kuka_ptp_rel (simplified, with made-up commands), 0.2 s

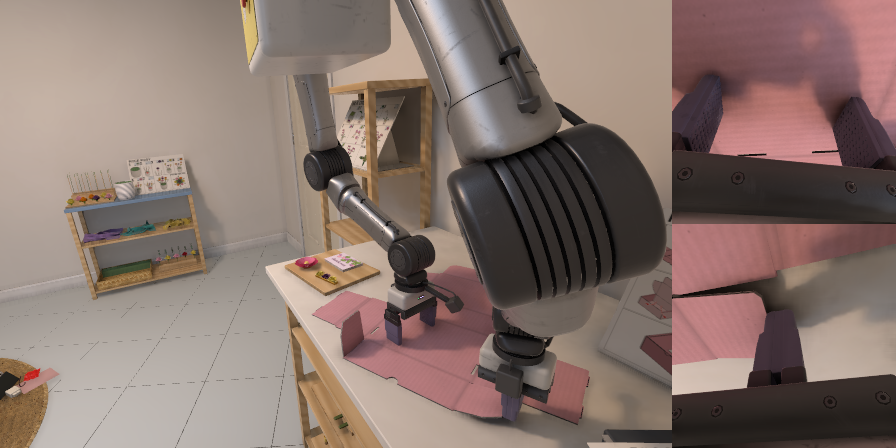R joints -1 41 -57 89 24 -55 15, 222 -279 827, 0 0 -100, 58 -82 1, 0. L joints 5 8 -74 74 8 -68 1, 179 -19 815, 0 0 -100, -94 -34 0, 94. Torso joints 654. Base. Camera -136 -646 1293, 23 92 -31, 96 -27 -7

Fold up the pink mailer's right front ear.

R: PTP_REL {A1 -1.13, A2 1.42, A3 0.45, A4 5.71, A5 -1.18, A6 -3.60, A7 2.26}
R: GRIP(1.3)
L: PTP_REL {A1 -0.01, A2 0.05, A3 0.00, A4 0.06, A5 0.00, A6 -0.02, A7 0.00}
L: GRIP(94.0)
